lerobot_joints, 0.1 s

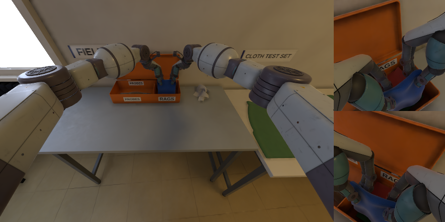R joints 105 20 -86 52 91 -57 27, 963 -39 981, -26 30 -92, 96 18 -22, 0, tips 22 50 152, 30 70 154, 6 71 154. L joints 106 22 -87 54 91 -57 29, 955 45 980, -27 -30 -91, -96 16 23, 0, tips 22 -50 153, 31 -70 154, 6 -70 154. Torso joints 482. Base. Head 0 45. Camera 196 0 1447, 71 0 -71, 0 -100 0
{"right_j1.pos": 105.4, "right_j2.pos": 20.3, "right_j3.pos": -86.0, "right_j4.pos": 51.7, "right_j5.pos": 90.7, "right_j6.pos": -57.4, "right_j7.pos": 27.2, "right_grip.pos": 0, "right_thumb_x.pos": 22.5, "right_thumb_y.pos": 50.0, "right_thumb_z.pos": 151.5, "right_index_x.pos": 29.6, "right_index_y.pos": 70.3, "right_index_z.pos": 154.2, "right_middle_x.pos": 5.6, "right_middle_y.pos": 70.8, "right_middle_z.pos": 153.9, "left_j1.pos": 105.6, "left_j2.pos": 21.6, "left_j3.pos": -86.9, "left_j4.pos": 53.7, "left_j5.pos": 90.9, "left_j6.pos": -57.5, "left_j7.pos": 29.2, "left_grip.pos": 0, "left_thumb_x.pos": 21.9, "left_thumb_y.pos": -49.5, "left_thumb_z.pos": 152.6, "left_index_x.pos": 30.6, "left_index_y.pos": -70.3, "left_index_z.pos": 154.4, "left_middle_x.pos": 5.5, "left_middle_y.pos": -69.8, "left_middle_z.pos": 154.0, "t1.pos": 481.7, "forward.pos": 0.0, "left.pos": 0.0, "turn_left.pos": 0.0, "pan.pos": 0.1, "tilt.pos": 45.1}

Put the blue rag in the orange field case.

{"right_j1.pos": 105.0, "right_j2.pos": 20.3, "right_j3.pos": -86.0, "right_j4.pos": 51.5, "right_j5.pos": 90.4, "right_j6.pos": -56.6, "right_j7.pos": 26.9, "right_grip.pos": 0, "right_thumb_x.pos": 23.9, "right_thumb_y.pos": 68.1, "right_thumb_z.pos": 144.5, "right_index_x.pos": 29.3, "right_index_y.pos": 57.3, "right_index_z.pos": 148.8, "right_middle_x.pos": 6.0, "right_middle_y.pos": 64.2, "right_middle_z.pos": 151.0, "left_j1.pos": 105.2, "left_j2.pos": 21.3, "left_j3.pos": -86.7, "left_j4.pos": 53.1, "left_j5.pos": 90.8, "left_j6.pos": -57.2, "left_j7.pos": 28.6, "left_grip.pos": 0, "left_thumb_x.pos": 23.9, "left_thumb_y.pos": -70.5, "left_thumb_z.pos": 144.3, "left_index_x.pos": 29.5, "left_index_y.pos": -55.8, "left_index_z.pos": 148.5, "left_middle_x.pos": 6.0, "left_middle_y.pos": -63.4, "left_middle_z.pos": 151.1, "t1.pos": 481.8, "forward.pos": 0.0, "left.pos": 0.2, "turn_left.pos": 0.0, "pan.pos": 0.1, "tilt.pos": 45.0}
